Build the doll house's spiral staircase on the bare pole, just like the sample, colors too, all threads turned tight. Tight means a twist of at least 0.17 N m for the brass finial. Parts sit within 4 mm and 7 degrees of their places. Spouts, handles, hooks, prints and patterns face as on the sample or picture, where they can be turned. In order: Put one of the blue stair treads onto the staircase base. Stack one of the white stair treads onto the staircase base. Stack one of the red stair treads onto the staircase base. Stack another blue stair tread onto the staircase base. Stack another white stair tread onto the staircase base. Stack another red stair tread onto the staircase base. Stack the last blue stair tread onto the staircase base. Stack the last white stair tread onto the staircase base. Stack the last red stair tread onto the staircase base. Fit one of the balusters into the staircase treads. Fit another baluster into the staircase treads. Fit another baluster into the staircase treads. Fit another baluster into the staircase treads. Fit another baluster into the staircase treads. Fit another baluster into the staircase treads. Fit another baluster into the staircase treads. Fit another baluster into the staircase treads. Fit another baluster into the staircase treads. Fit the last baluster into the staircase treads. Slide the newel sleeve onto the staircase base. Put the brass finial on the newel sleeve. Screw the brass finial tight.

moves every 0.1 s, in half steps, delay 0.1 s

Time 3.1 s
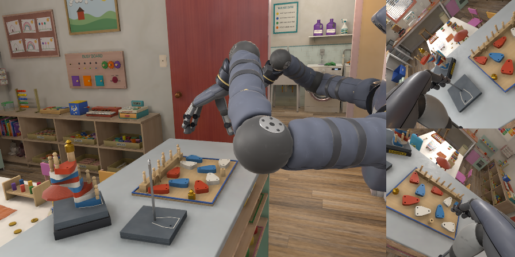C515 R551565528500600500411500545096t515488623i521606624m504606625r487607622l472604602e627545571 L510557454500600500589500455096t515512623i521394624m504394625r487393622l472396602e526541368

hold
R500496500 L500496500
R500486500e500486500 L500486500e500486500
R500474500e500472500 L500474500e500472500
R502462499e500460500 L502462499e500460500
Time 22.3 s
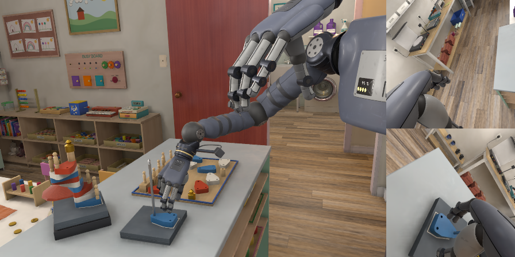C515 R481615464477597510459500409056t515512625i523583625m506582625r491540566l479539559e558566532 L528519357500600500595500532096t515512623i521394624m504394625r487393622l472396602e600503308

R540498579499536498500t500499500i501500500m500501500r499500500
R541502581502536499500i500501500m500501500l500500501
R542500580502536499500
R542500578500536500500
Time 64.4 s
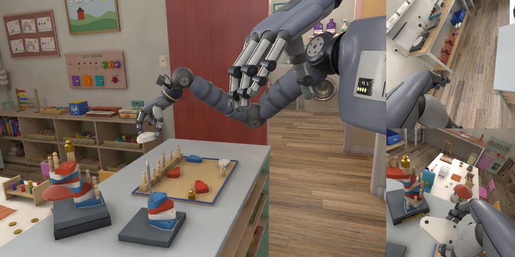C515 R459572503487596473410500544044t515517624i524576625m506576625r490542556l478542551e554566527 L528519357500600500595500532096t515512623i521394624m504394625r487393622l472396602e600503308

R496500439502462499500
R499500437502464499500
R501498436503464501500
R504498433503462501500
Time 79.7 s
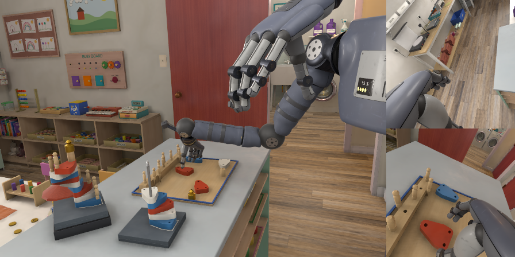C515 R489620555478597513551500586061t515509624i523585626m506586626r490540566l479539560e566582512 L528519357500600500595500532096t515512623i521394624m504394625r487393622l472396602e600503308

hold
R502500499500502500500
hold
R500500500
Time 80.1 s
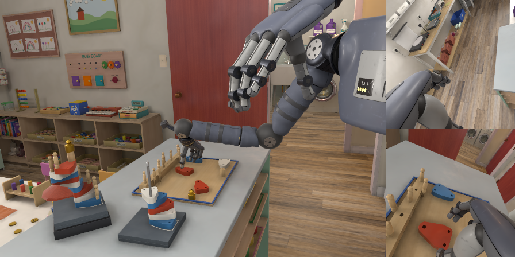C515 R489620555479597515555499584061t515509624i523585626m506586626r490540566l479539560e565582511 L528519357500600500595500532096t515512623i521394624m504394625r487393622l472396602e600503308

R498504501
R499516503
R498530505
R500534504
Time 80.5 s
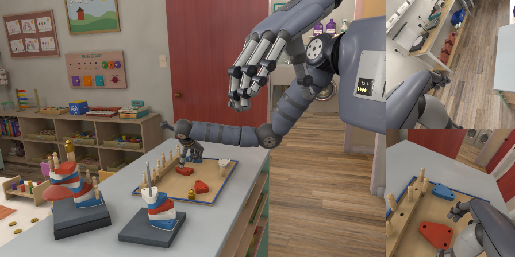C515 R489622555479597514555500584061t515509624i523585626m506586626r490540566l479539560e565582511 L528519357500600500595500532096t515512623i521394624m504394625r487393622l472396602e600503308

R499530503t500504500i500496500m500496500
R500524500t500512500i500489500m500488500
R500518500t500512500i500489500m500488500
Rt500511500i500488500m500487500
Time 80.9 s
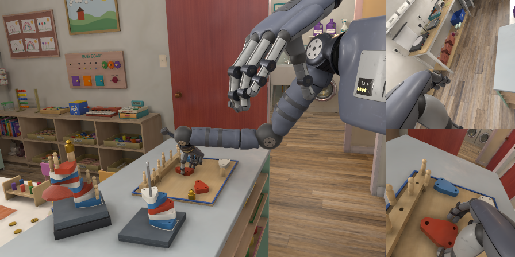C515 R489628556479597514555500584053t515513625i523581626m506581626r490540566l479539560e565582511 L528519357500600500595500532096t515512623i521394624m504394625r487393622l472396602e600503308

Rt501506499i500497499m500497499
Rt502524495i499490498m500490496r500500498l500500498
Rt504540487i498482495m500483493r500500497l501500497
Rt504543485i498479495m499480493
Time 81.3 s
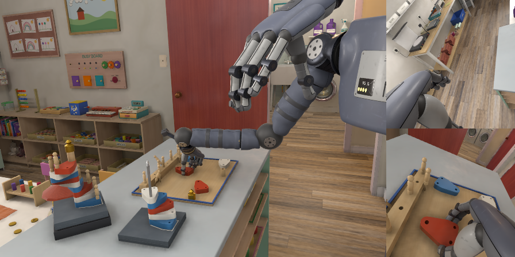C515 R489629556478597514555500584045t515516625i524576625m506576625r490540565l479539559e565582510 L528519357500600500595500532096t515512623i521394624m504394625r487393622l472396602e600503308

Rt504544483i498477494m499478492r500500497l501501497
Rt504543484r500500497
R500500500l500500498
R500490500r500500497l500500498
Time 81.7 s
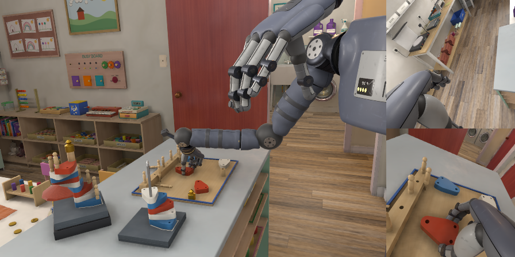C515 R489629556478597514554500584044t515518624i524576625m506576625r490540562l479540555e565582510 L528519357500600500595500532096t515512623i521394624m504394625r487393622l472396602e600503308

R499476498500498500500
R498450494500494500500r500501497l500501498
R496428486500486500500
R492410477500478500500e510498518
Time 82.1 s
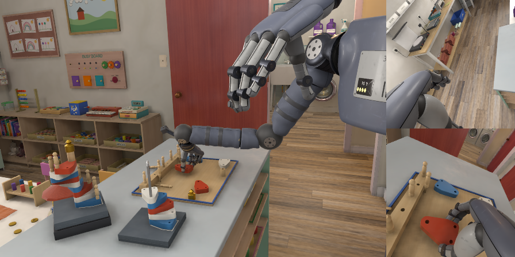C515 R489624555478597514553500585044t515518624i524576625m506576625r490541559l479540553e565582511 L527519357500600500595500532096t515512623i521394624m504394625r487393622l472396602e600503308

R489404468500470500500i497476494r499501498l500501498
R484400463500464500500
R485402461500462500500
R485402461500462500500
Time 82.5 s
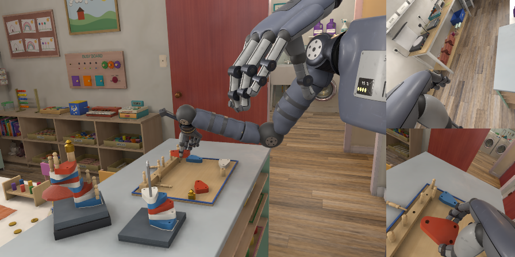C515 R486604549476597509534500594044t515518624i523576625m506576625r490542556l478541551e566582514 L528519357500600500595500532096t515512623i521394624m504394625r487393622l472396602e600503308

R485402461500462500500e483480522
R484402461500462500500e476476525
R484410461500462500500e474476520
R484428461497462499500e477480512
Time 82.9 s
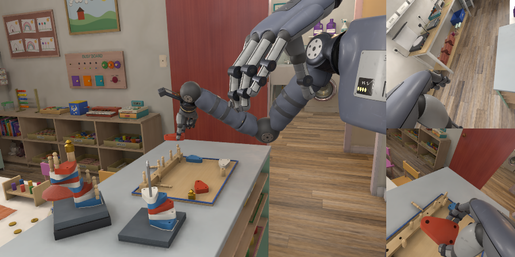C515 R483582540474597503506499600044t515518624i523576625m505576625r490542556l478542551e563578519 L528519357500600500595500532096t515512623i521394624m504394625r487393622l472396602e600503308

R485448461498462501500e484484509
R485472461500462500500
R484488461500462500500
R484498461500462500500
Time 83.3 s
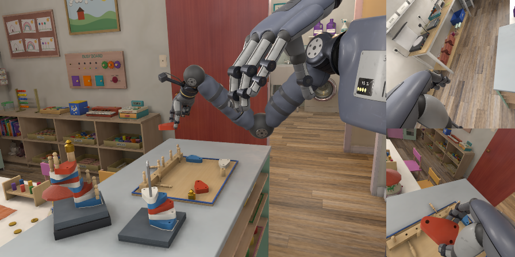C515 R479571530475597494475499597044t515518624i523576625m505576625r490542556l478542551e560575521 L528519357500600500595500532096t515512623i521394624m504394625r487393622l472396602e600503308

R484500461500462500500
R485500461498462501500
R485500461498462501500
R485500459500464500500
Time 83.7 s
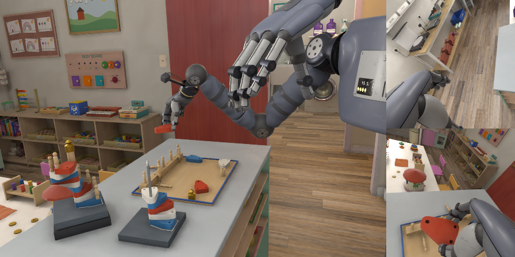C515 R476570522478597488451500587044t515518624i523576625m505576625r490542556l478542551e560575521 L528519357500600500595500532096t515512623i521394624m504394625r487393622l472396602e600503308

R483500459500464500500
R484500461498462501500
R484500461498462501500
R484498461501462502500
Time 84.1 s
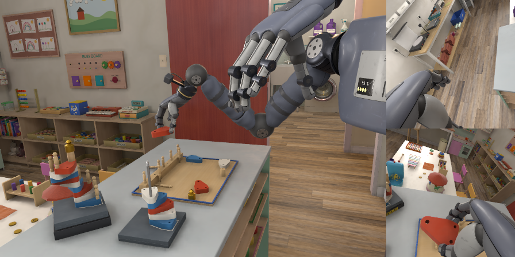C515 R473571513482597482429500571044t515518624i523576625m505576625r490542556l478542551e560575521 L528519357500600500595500532096t515512623i521394624m504394625r487393622l472396602e600503308

R484498461501462502500
R484500461500462500500e492490508
R484500461498462501500
R484498461498462501500
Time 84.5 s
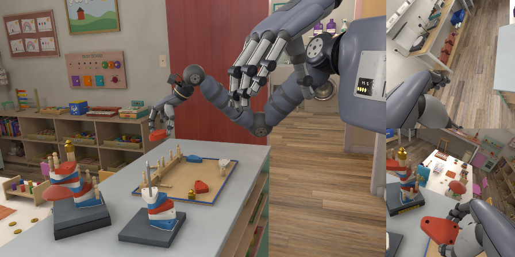C515 R470571505488597478412500548044t515518624i523576625m505576625r490542556l478542551e559573522 L528519357500600500595500532096t515512623i521394624m504394625r487393622l472396602e600503308

R485500459500462500500
R485500459500464500500
R483498459498464501500
R483500459498462501500
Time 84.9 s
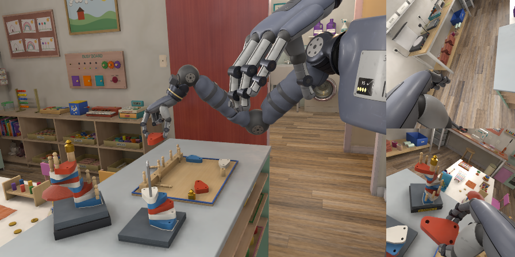C515 R466571495495597475402500518044t515518624i523576625m505576625r490542556l478542551e554570521 L528519357500600500595500532096t515512623i521394624m504394625r487393622l472396602e600503308

R483500459500462500500
R484500461500462500500
R483498459500462500500
R485500459498462501500
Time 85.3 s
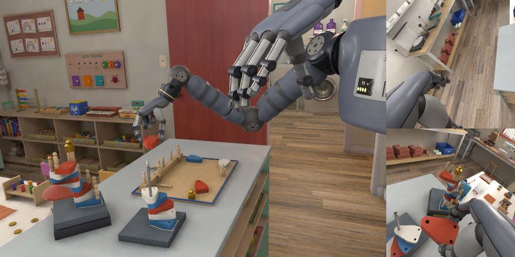C515 R463571487502597474400500493044t515518624i523576625m505576625r490542556l478542551e551568520 L528519357500600500595500532096t515512623i521394624m504394625r487393622l472396602e600503308

R485500459498464501500
R483498459500464500500
R483498459500462500500
R485500459500462500500
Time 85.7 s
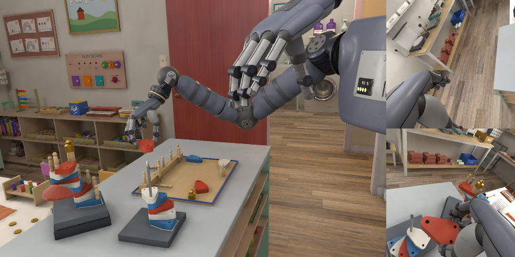C515 R459571478509597476406500466044t515518624i523576625m505576625r490542556l478542551e544563516 L528519357500600500595500532096t515512623i521394624m504394625r487393622l472396602e600503308

R485500459498464501500
R484498461498466501500
R486500467501470502500
R492504475501478502500
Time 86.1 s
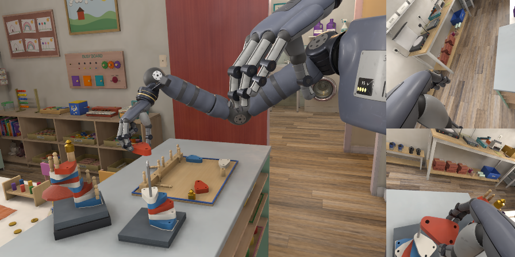C515 R456571470515596478419500441044t515518624i523576625m505576625r490542556l478542551e537557511 L528519357500600500595500532096t515512623i521394624m504394625r487393622l472396602e600503308

R496508484500486500500
R498506494
hold
R500500500498500501500
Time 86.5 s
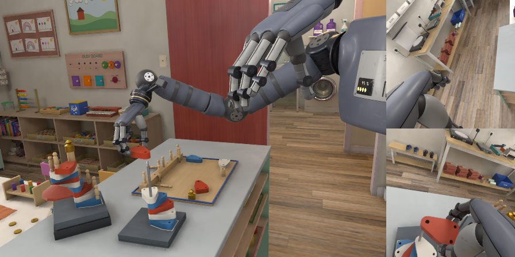C515 R455572466518597481426500432044t515518624i523576625m505576625r490542556l478542551e534554507 L528519357500600500595500532096t515512623i521394624m504394625r487393622l472396602e600503308

hold
hold
R504500500500502500500
R506502500
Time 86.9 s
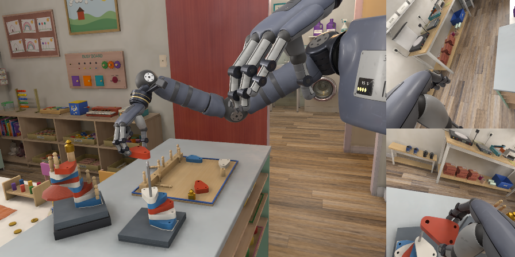C515 R455572466517596480426499432044t515518624i523576625m505576625r490542556l478542551e534555507 L528519357500600500595500532096t515512623i521394624m504394625r487393622l472396602e600503308

R504506500500502500500
R503508501
R500512500
R500516500
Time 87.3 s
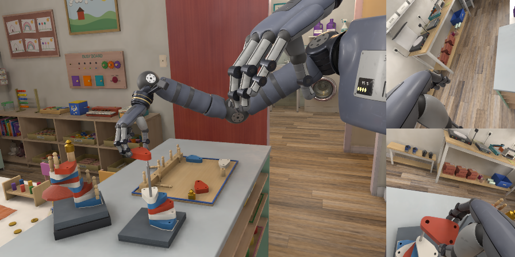C515 R456573466517596480426499433044t515518624i523576625m505576625r490542556l478542551e535556508 L528519357500600500595500532096t515512623i521394624m504394625r487393622l472396602e600503308

R500520500
R500520500t503543484m500478493r500501500
R500520500
R500520500
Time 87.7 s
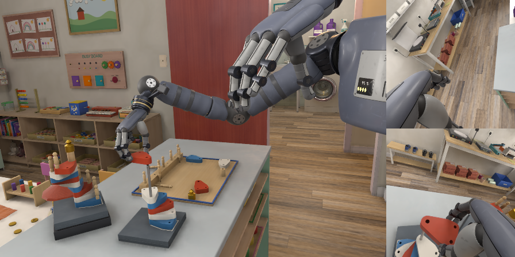C515 R455578466517596480426499433044t515518624i523576625m506576625r490542556l478542551e537558508 L528519357500600500595500532096t515512623i521394624m504394625r487393622l472396602e600503308

R499512503
hold
hold
R501510502
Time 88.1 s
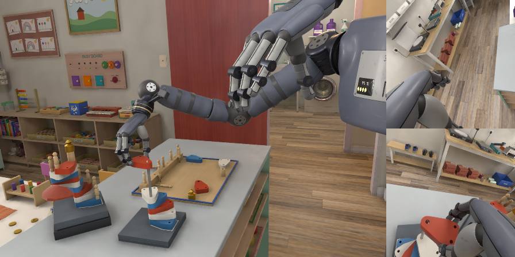C515 R455580466517596480426499433044t514518624i524576625m506576625r490543556l478542551e537558508 L528519357500600500595500532096t515512623i521394624m504394625r487393622l472396602e600503308

R501526502
R501550502
R500566500
R500576500
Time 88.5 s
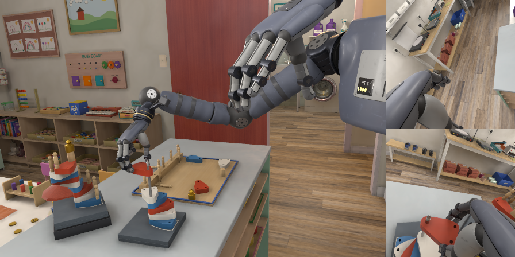C515 R456587466517596480426499433044t514518624i523576625m506576625r490543556l478542551e538560507 L528519357500600500595500532096t515512623i521394624m504394625r487393622l472396602e600503308

R501572502
R501556502
R500536500t503534490i498482496m500483495
R501520502t501512498i499494499m500494499
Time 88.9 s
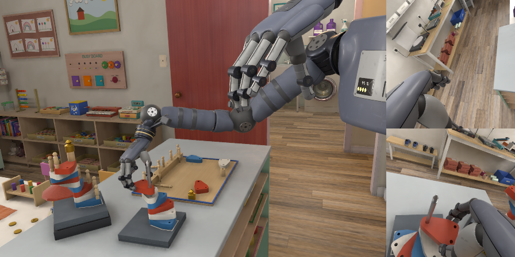C515 R455601466517596480426499433044t514518624i523576625m506576625r490543556l478542551e541564506 L528519357500600500595500532096t515512623i521394624m504394625r487393622l472396602e600503308

R501510502t500499500i500501500m500501500
Rt500498500i500502500m500502500
Rt499497500i500503500m500503500
Rt499497500i500504500m500504500
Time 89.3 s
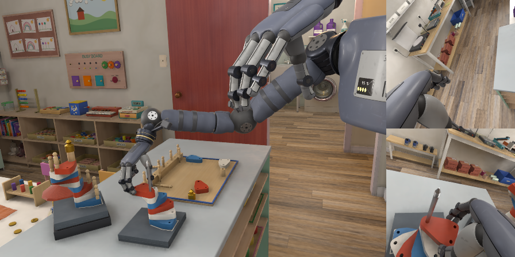C515 R456603466517596480426499433049t515515625i523579625m506579626r490543556l478542551e541564506 L528519357500600500595500532096t515512623i521394624m504394625r487393622l472396602e600503308

Rt500490500i500510500m500510500r500500503l500499504
Rt500493500i500507500m500506500r500499504l500499503
Rt501496500i500502500r500498507l501498506
R500498500r500499504l500499503
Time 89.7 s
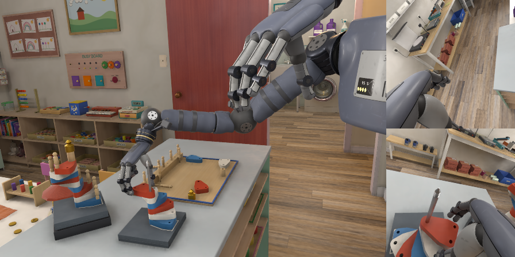C515 R456603466517596480426499433065t514507625i524587625m506586626r490542559l478541554e541564506 L528519357500600500595500532096t515512623i521394624m504394625r487393622l472396602e600503308

R500488500t501501500r500501503l500500503
R502476504500502500500t500501500r500500502l500500502
R507460517500504500500r500500502
R515450535503510501500t500495500i500505500m500504500
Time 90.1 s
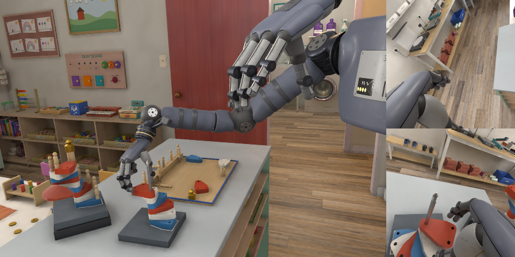C515 R456598467517597480425499434063t515508625i523585626m506586626r490541564l478540558e541564507 L527519357500600500595500532096t515512623i521394624m504394625r487393622l472396602e600503308

R521456560503516503500t500487500i500513500m500513500r500500501l501500501
R529474583503522503500r500499501
R534488596505524502500
R534496601505526502500r500499501
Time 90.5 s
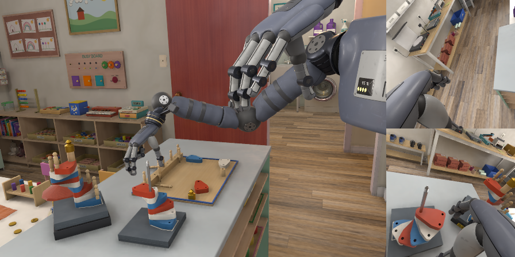C515 R461592484511598481416499446088t515495625i524598626m506598626r490540565l479539559e550567520 L528519357500600500595500532096t515512623i521394624m504394625r487393622l472396602e600503308

R535500603505526502500
R537500602505526502500
R534500601505528502500e556508546
R534500601505528502500e554506540
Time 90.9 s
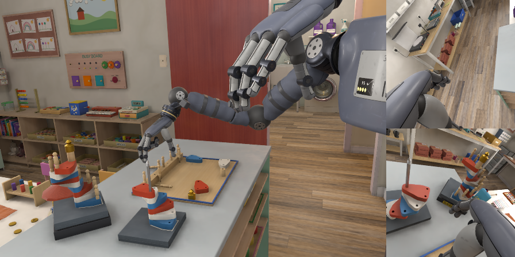C515 R468591503506598483408499462089t515495625i524598626m506599626r490540566l479540559e559569529 L528519357500600500595500532096t515512623i521394624m504394625r487393622l472396602e600503308

R535500603506526500500e551502539
R535500603506526500500
R534500601506526500500
R534500601509526501500
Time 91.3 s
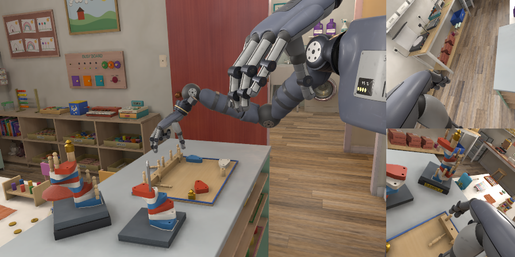C515 R475592525502599486402500481089t515495625i524598626m506599626r490540566l479540559e571570538 L528519357500600500595500532096t515512623i521394624m504394625r487393622l472396602e600503308

R534500601509528501500
R536500600506528500500
R534500601506526500500
R534500601508526499500
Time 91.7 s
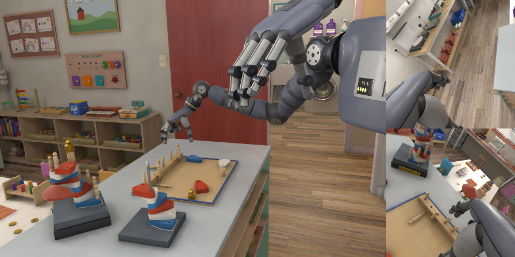C515 R483591550499600491400500504089t515495625i524598626m506599626r490540566l479540559e582569544 L528519357500600500595500532096t515512623i521394624m504394625r487393622l472396602e600503308

R534500601508528499500
R534500601506528500500
R534506601506526498500
R532516597507526497500
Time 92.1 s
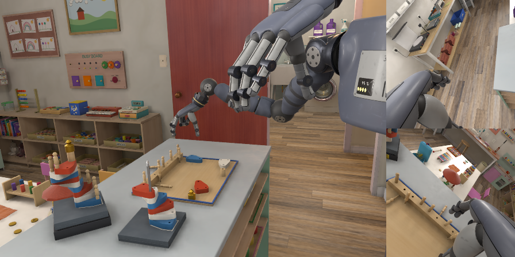C515 R491592572499600495403500524089t515495625i524598626m506599626r490540566l479540559e588567547 L528519357500600500595500532096t515512623i521394624m504394625r487393622l472396602e600503308

R529534588507524497500
R525554574506520498500
R517572551504514498500
R510582528504508498500
